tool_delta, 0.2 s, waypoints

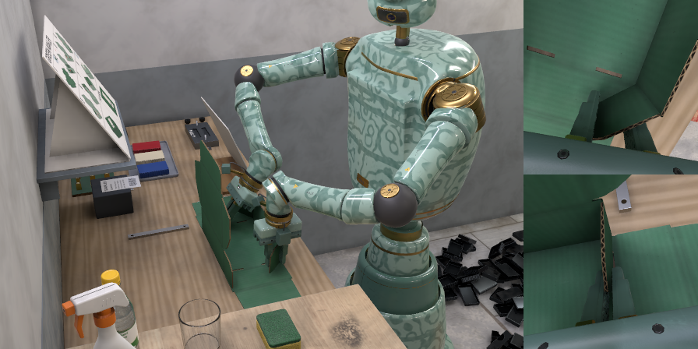R -123 894 1458, -59 78 -22, -37 -2 93, 6. L 21 886 1250, -6 100 5, 92 3 40, 27. Base. Camera 917, -1 46 89, 100 2 0

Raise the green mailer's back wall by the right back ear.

R489489502505497497494 L542510501492504497490 B500500500
